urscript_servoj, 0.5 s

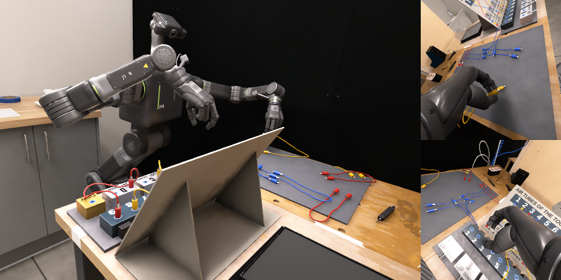R joints 81 73 -47 118 90 -80 39, 431 -274 1088, -4 25 -97, 98 18 1, 34, tips 15 22 124, 23 71 125, 6 71 125, -10 40 66, -21 39 60. L joints 77 53 -61 87 103 -74 -35, 520 229 960, -4 -4 -100, -39 92 -3, 9, tips 15 -33 124, 24 -57 125, 6 -58 125, -10 -42 56, -22 -42 51. Torso joints 259. Base. Camera 812 -956 1292, -43 85 -32, 88 47 8
servoj([1.4127, 1.2719, -0.8207, 2.0520, 1.5746, -1.4020, 0.6807]) # right
rq_move(165) # right
set_thumb([0.015, 0.022, 0.124]) # right
set_index([0.023, 0.071, 0.125]) # right
set_middle([0.006, 0.071, 0.125]) # right
set_ring([-0.010, 0.040, 0.066]) # right
set_little([-0.021, 0.039, 0.060]) # right
servoj([1.3379, 0.9180, -1.0668, 1.5249, 1.7999, -1.2956, -0.6186]) # left
rq_move(231) # left
set_thumb([0.015, -0.033, 0.124]) # left
set_index([0.024, -0.057, 0.125]) # left
set_middle([0.006, -0.058, 0.125]) # left
set_ring([-0.010, -0.042, 0.056]) # left
set_little([-0.022, -0.042, 0.051]) # left
set_torso([0.259])
set_base([0.000, 0.000, 0.0000])

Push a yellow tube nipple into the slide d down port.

servoj([1.4138, 1.2719, -0.8199, 2.0519, 1.5753, -1.4032, 0.6808]) # right
rq_move(164) # right
set_ring([-0.011, 0.040, 0.066]) # right
set_little([-0.021, 0.039, 0.059]) # right
servoj([1.5696, 0.8679, -1.0467, 1.4942, 1.8637, -1.3956, -0.1631]) # left
rq_move(255) # left
set_thumb([0.016, -0.045, 0.120]) # left
set_index([0.023, -0.051, 0.123]) # left
set_middle([0.006, -0.052, 0.123]) # left
set_ring([-0.010, -0.043, 0.056]) # left
set_little([-0.021, -0.042, 0.051]) # left
set_base([0.000, 0.000, 0.0003])
